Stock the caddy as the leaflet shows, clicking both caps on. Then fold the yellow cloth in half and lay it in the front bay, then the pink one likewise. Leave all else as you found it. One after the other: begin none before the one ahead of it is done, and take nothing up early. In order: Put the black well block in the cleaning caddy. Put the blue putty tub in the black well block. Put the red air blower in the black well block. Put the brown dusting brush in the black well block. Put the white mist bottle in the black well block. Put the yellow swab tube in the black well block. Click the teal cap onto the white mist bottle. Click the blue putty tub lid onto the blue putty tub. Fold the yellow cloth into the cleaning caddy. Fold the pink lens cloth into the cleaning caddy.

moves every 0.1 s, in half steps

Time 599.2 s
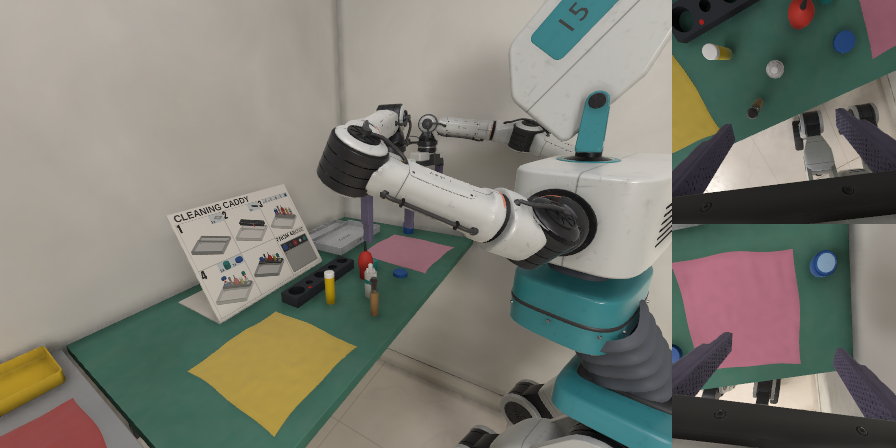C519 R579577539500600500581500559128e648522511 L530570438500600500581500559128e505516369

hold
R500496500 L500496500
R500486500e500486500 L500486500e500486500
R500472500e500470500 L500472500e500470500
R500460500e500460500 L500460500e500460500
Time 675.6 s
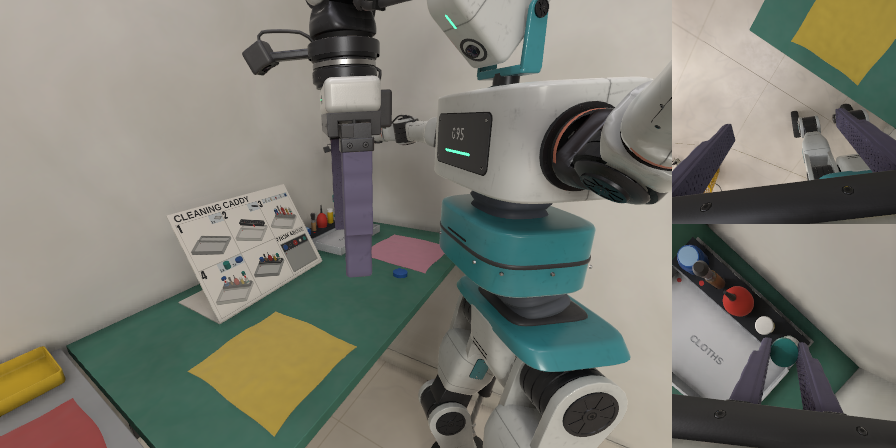C519 R497588599475597501507500600031e561514540 L503537340500600500492500600128e549482282

R498508511
hold
R500500500
hold
R502504502
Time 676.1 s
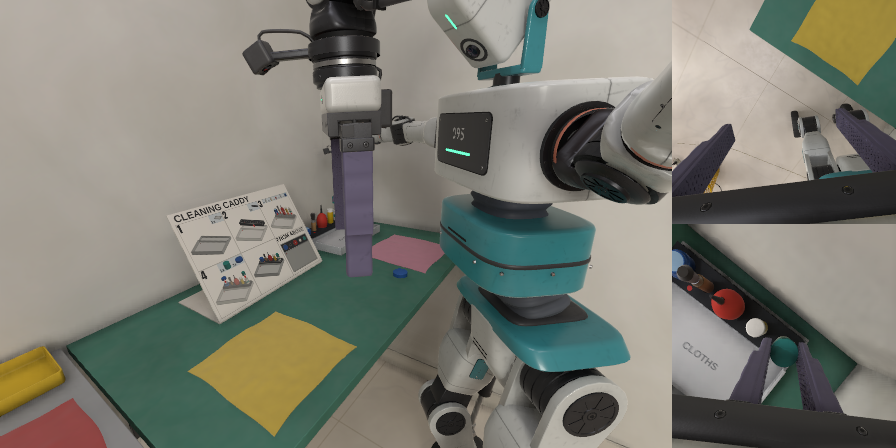C519 R497589601475597503510500599031e559515540 L503537340500600500492500600128e549482282

R503508503500502502500
R503520503
R502532502
R500534500
R500528500
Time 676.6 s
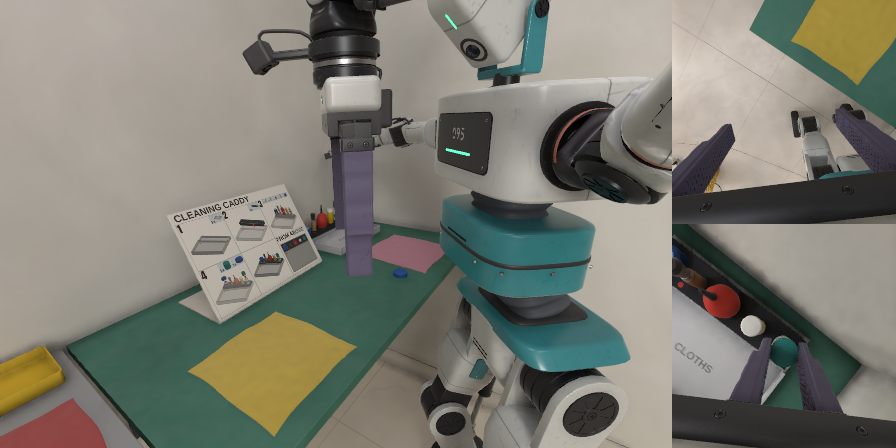C519 R497595601474597503511500599031e558516539 L503537340500600500492500600128e549482282

R500520500
R500516500
R500518500
R500524500
hold
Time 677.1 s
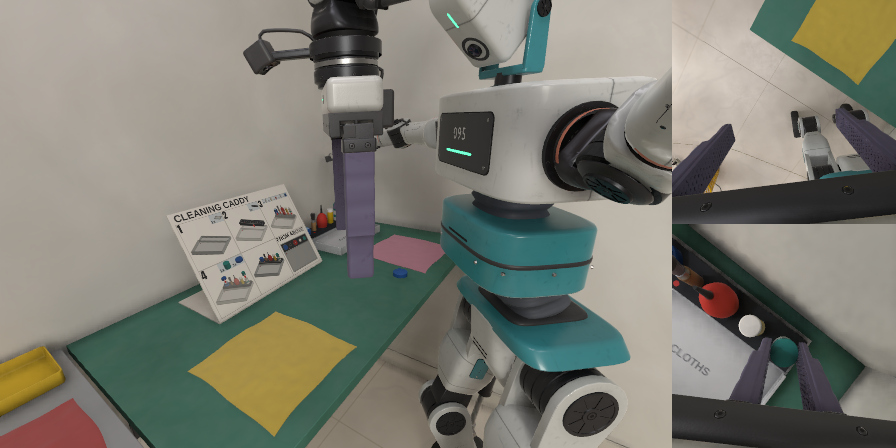C519 R497597601473596503512500599032e557517539 L503537340500600501492499600128e549482282

R500524500
hold
hold
R500516500
R500508500
R500498500
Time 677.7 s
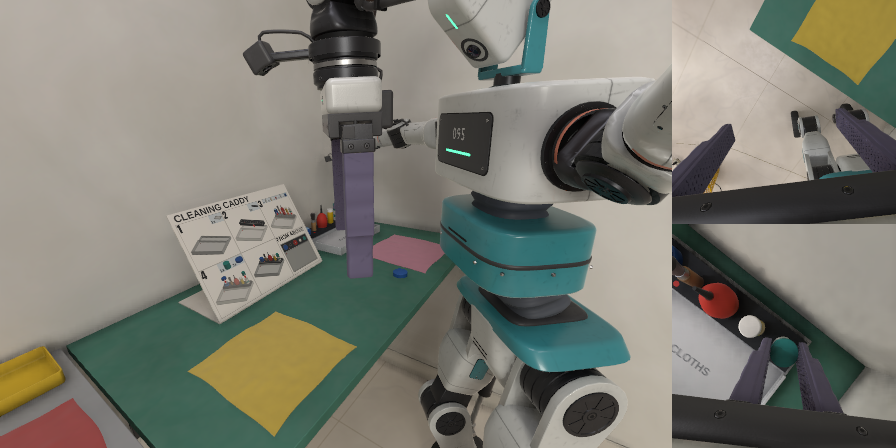C519 R497597601474596503511500599032e557517539 L503537340500600500492500600128e549482282

R502492500
R502490500
hold
hold
hold
R500504500
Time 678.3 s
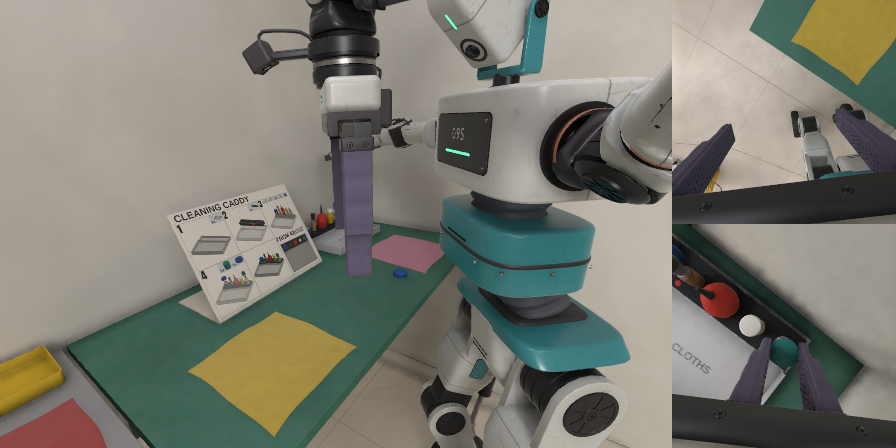C519 R497596601474597503511500599032e558516539 L503537340500600500492500600128e549482282

R500506500
R500506500
R500504500500500500511
hold
hold
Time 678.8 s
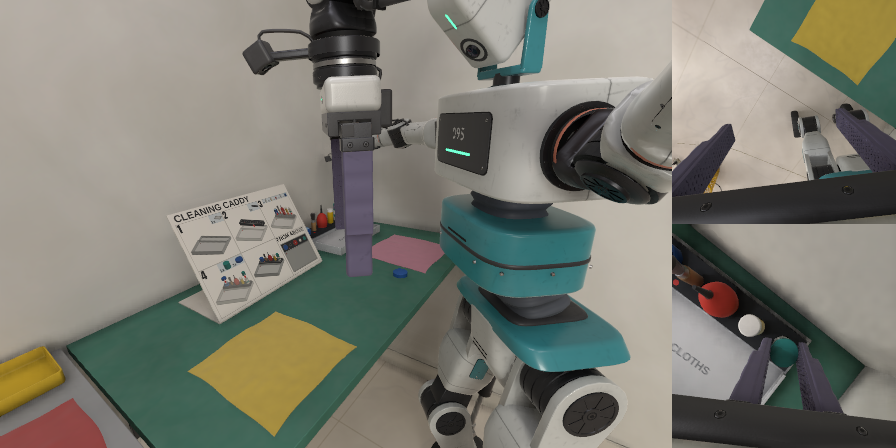C519 R497597601474596503511500599035e557517539 L503537340500600500492500600128e549482282

hold
hold
hold
R500460498500498500500
R502424489500494500500
R514440468500486500500
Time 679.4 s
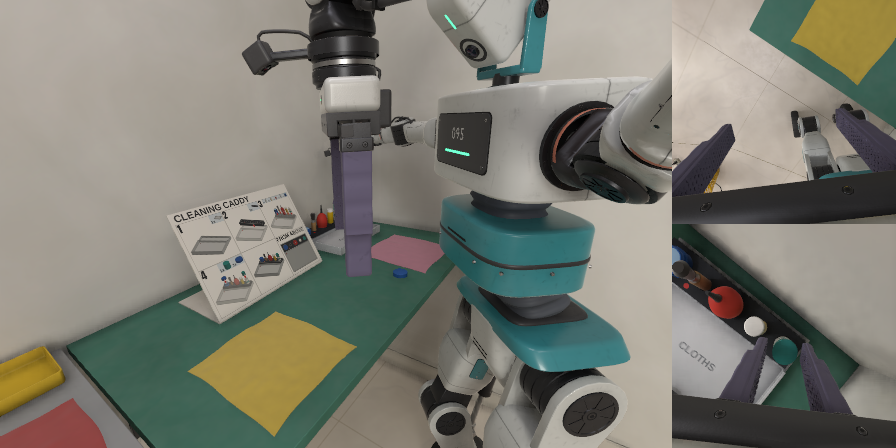C519 R497589600474596502509500600043e561515540 L503537340500600500492500600128e549482282

R521478446500476500500
R526502431500468502500e585518504
R528512422498464502528e580526499
R529516418498462502500
R529518418498462502500
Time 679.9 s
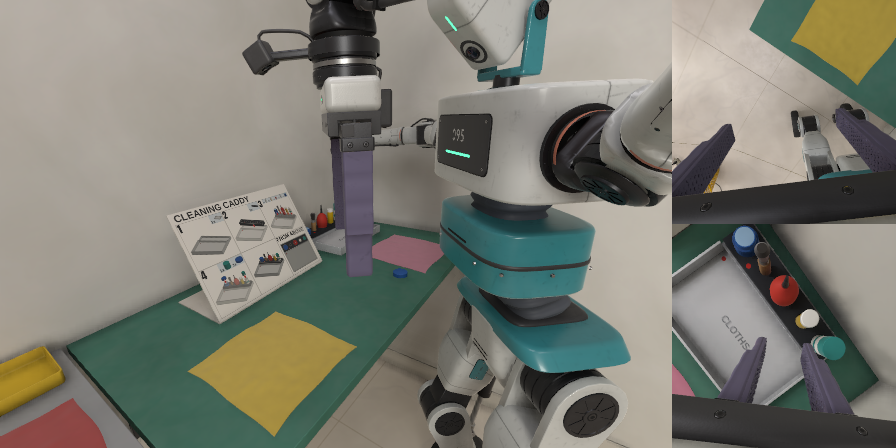C519 R504588582473596496480499598055e583519541 L503537340500600500492500600128e549482282

R531518417496462501500
R531516417496462501500e549514489
R531516419497462503500e548516487
R531518419497462503500e541510489
R531518419498462500500e538510487
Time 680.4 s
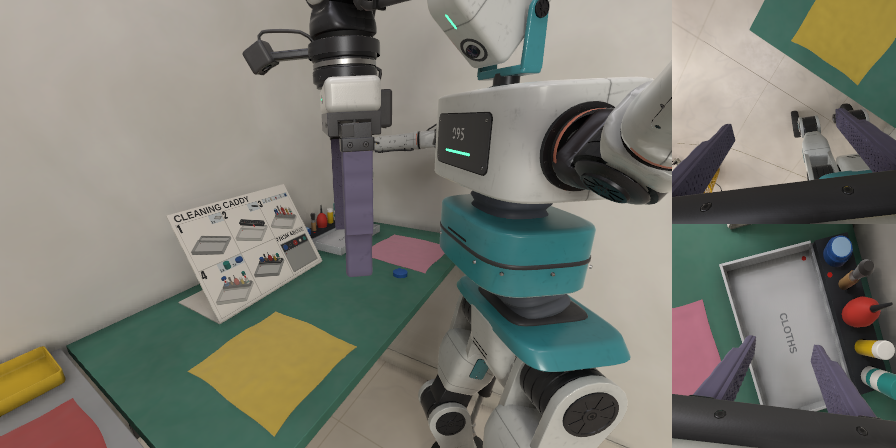C519 R512592560474595485447499585071e597522538 L503537340500600500492500600128e549482282

R529516420498464500500
R531516419496464501500
R532516421496462501500
R532516421496462501500e521504491
R532516421496464501500e522510489
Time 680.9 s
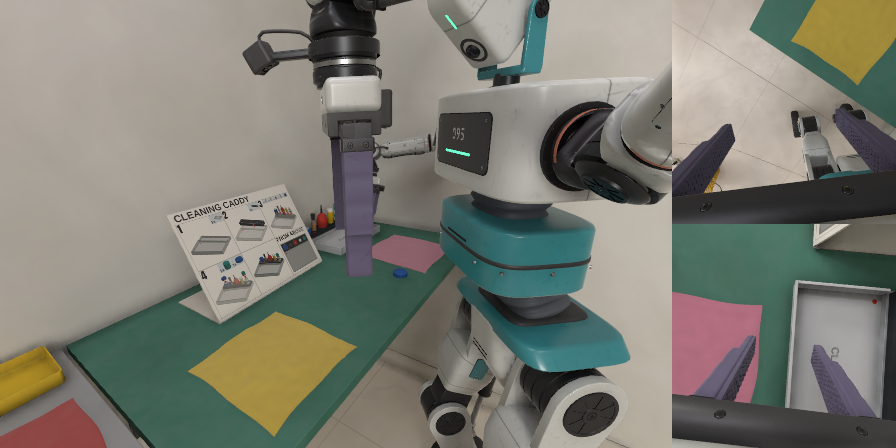C519 R521597538480595476421499561071e606523535 L503537340500600500492500600128e549482282

R532516421498464500500e520508489
R530516422498464500500
R532516421496464499500
R532516421496462499500e508496498
R532516421496462501500e505502497
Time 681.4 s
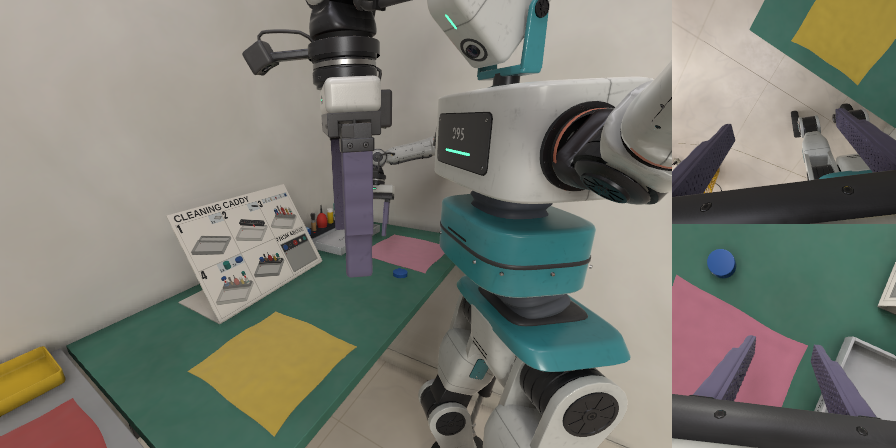C519 R529601516490594469405500530071e610523533 L503537340500600500492500600128e549482282

R532516423498464500500e504498499
R532516423498464500500e497494503
R534516423496464499500e493494506
R532514423496464499500e483498508
R532514423498464500500
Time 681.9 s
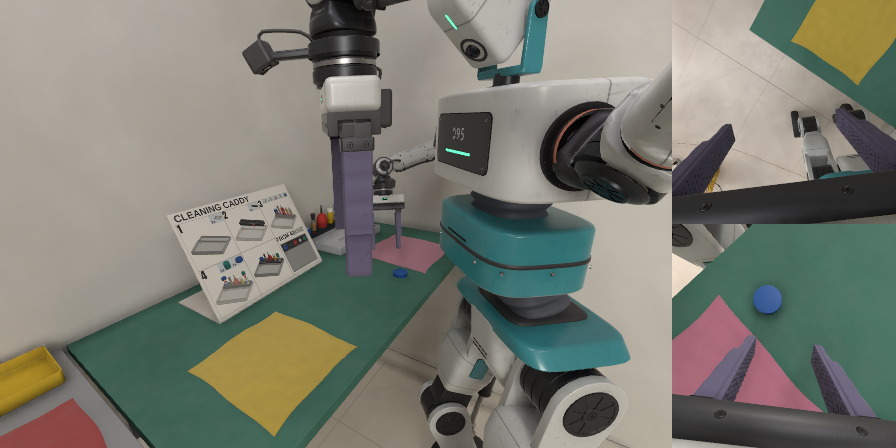C519 R538606495501594465400500496071e608522534 L503537340500600500492500600128e549482282

R531516426498464500500
R530518430498464498500
R524528450498462498500e428476526
R516534470498466498500e419472524
R507524486498480498500e448484514
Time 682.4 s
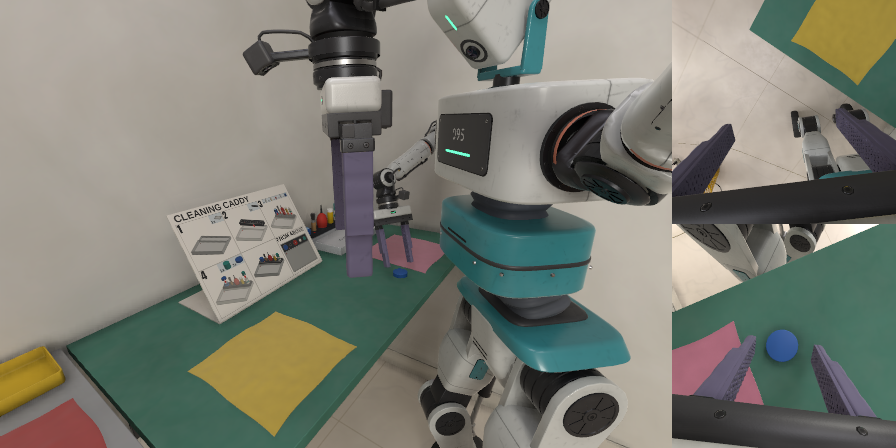C519 R545612479514593466407501462071e592517539 L503537340500600500492500600128e549482282

R501508496498494500500e484494503
hold
hold
R498520502
R498536502e465490508
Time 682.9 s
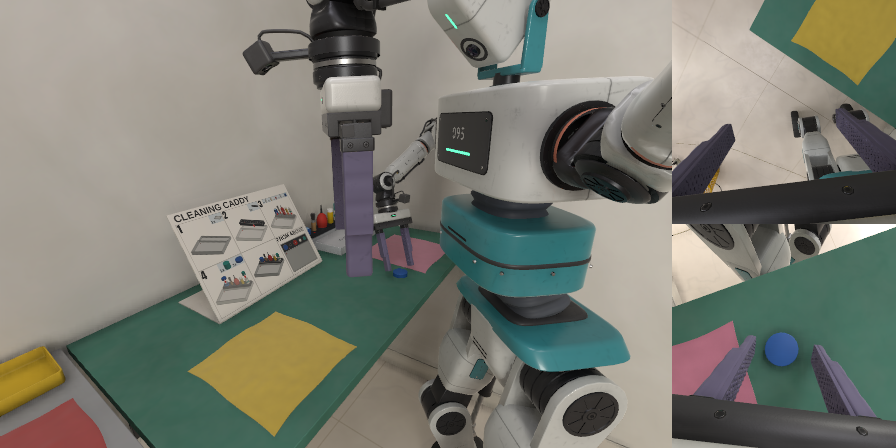C519 R545615479515593466408500460071e589516540 L503537340500600500492500600128e549482282

R500528500500498500500
hold
hold
hold
R500500500500500500460
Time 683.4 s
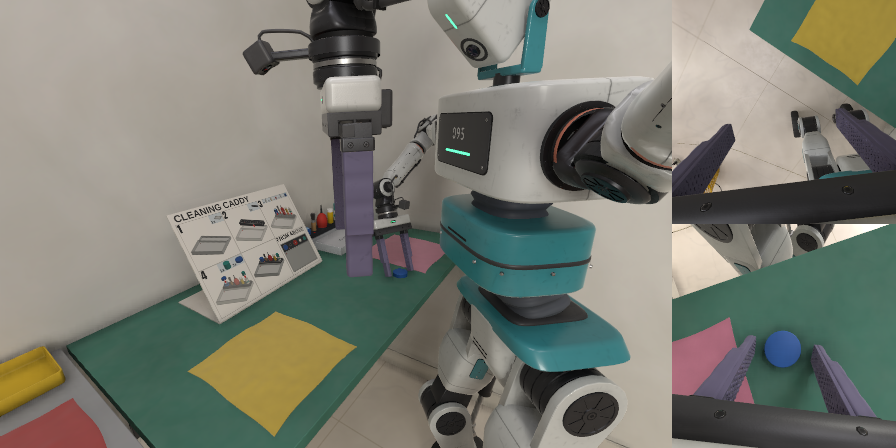C519 R545619479515593466409500459071e585515541 L503537340500600500492500600128e549482282

R500500500500500500460
R500500500500500500460
R500500500500500500460
R500500500500500500490
R500500500500500500490
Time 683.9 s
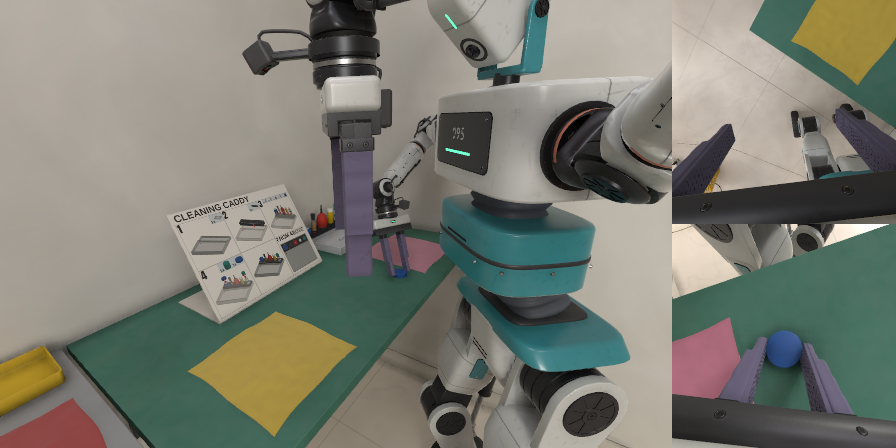C519 R545619479515593466409500459044e585515541 L503537340500600500492500600128e549482282

R498494502500504500490
R486470511500514500500
R471446525500526500500
R451454546500534500500
R434476562500538500500
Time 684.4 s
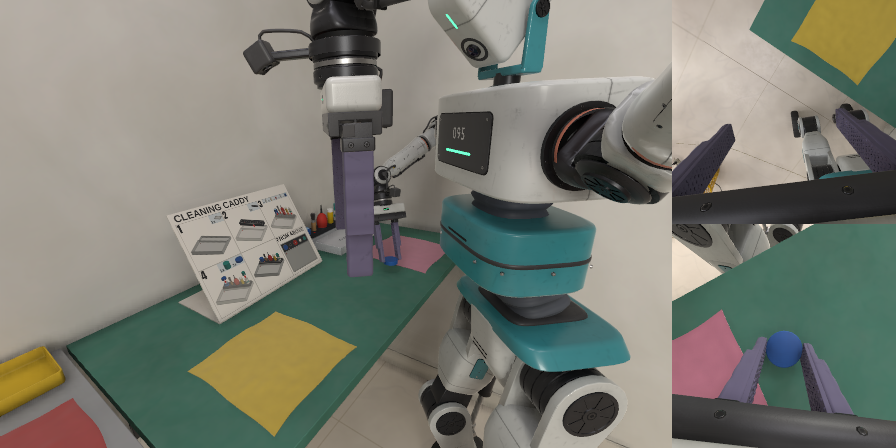C519 R537610486508593464402500479044e593514539 L503537340500600500492500600128e549482282

R423486570500538500500
R421486571500538500500e492510502
R423486570500538500500e488512503
R426486572500538500500
R424488572502540502500
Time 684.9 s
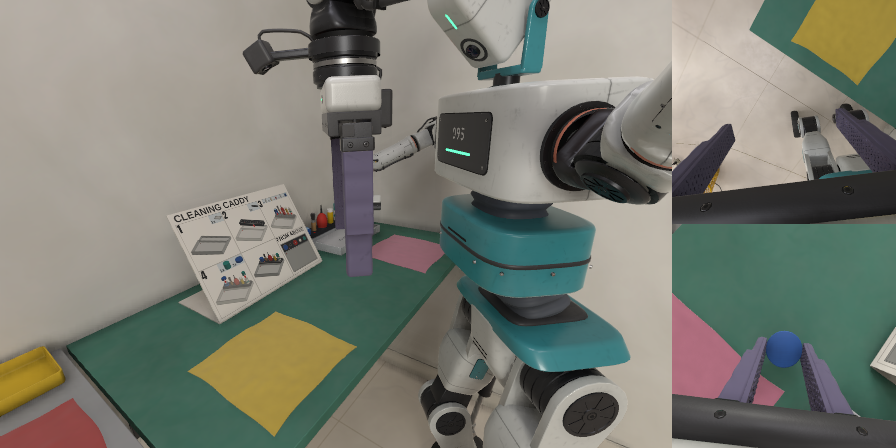C519 R516606506495593463401501515044e590516540 L503537340500600500492500600128e549482282

R424488572502540502500
R424486572500538502500
R424486572500538500500
R424486572502538500500
R424486572502538500500
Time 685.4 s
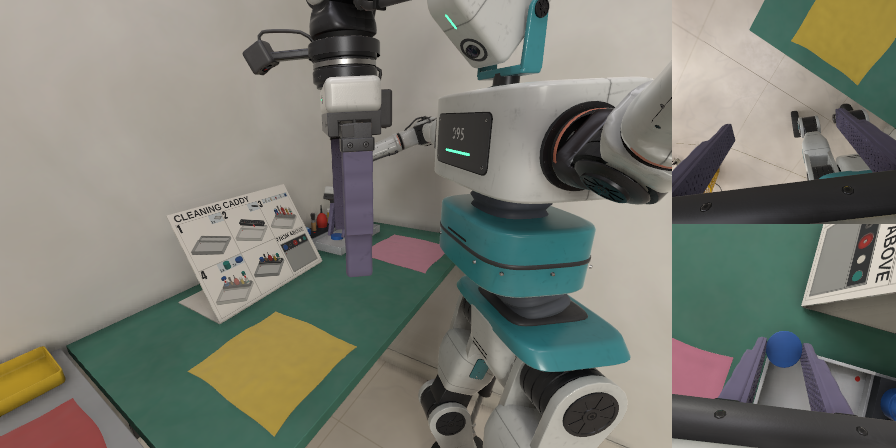C519 R495602526482593467413501550044e580516541 L503537340500600500492500600128e549482282

R426486574502538502500
R426488574502538502500
R426488574502538502500
R424486574502538500500
R426486574500538500500
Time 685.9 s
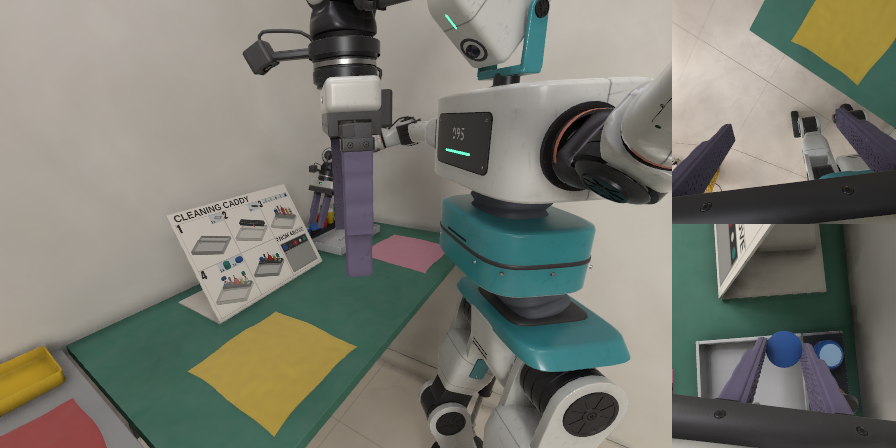C519 R475598546472593476437501577044e565515541 L503537340500600500492500600128e549482282

R430492571502538502500
R448510554502538502500
R467524534502534502500
R485520518502520500500
hold
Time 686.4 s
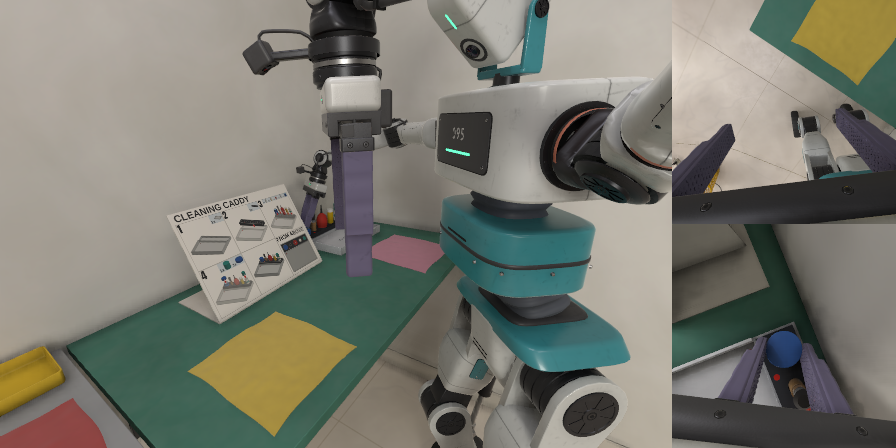C519 R465601557466593485459500591044e553516538 L503537340500600500492500600128e549482282

R502502500500502500500
R502500500
hold
R500500500
R502504500
R504508501
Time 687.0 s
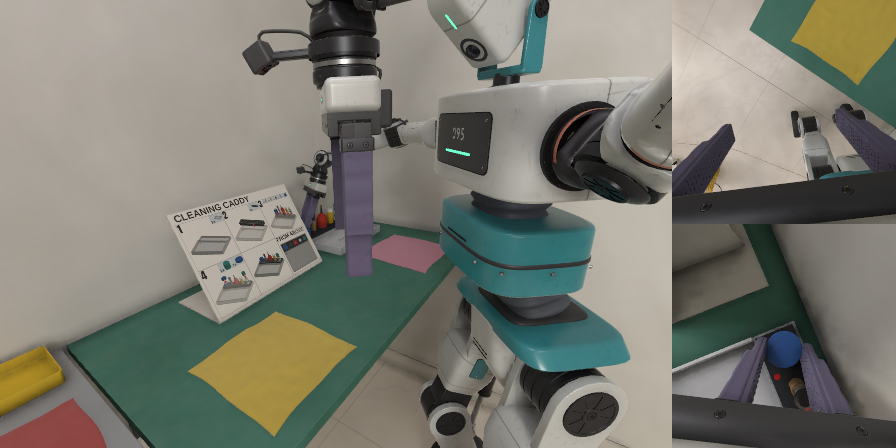C519 R465601557466593485460500592044e554516538 L503537340500600500492500600128e549482282

R504516501
R502520502e494498499
R500518500e492494500
R498512500e493496497
R500512500e495504497
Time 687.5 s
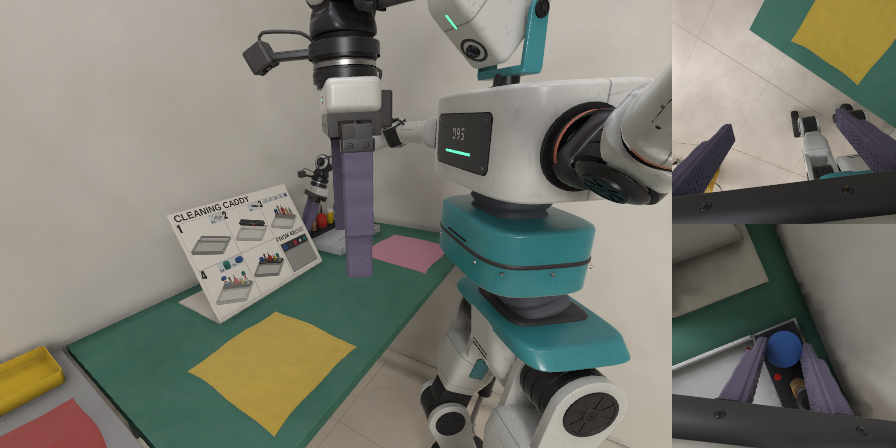C519 R465605557466593485460500592044e552516538 L503537340500600500492500600128e549482282

R500516500
R502522500
R500524500
hold
hold
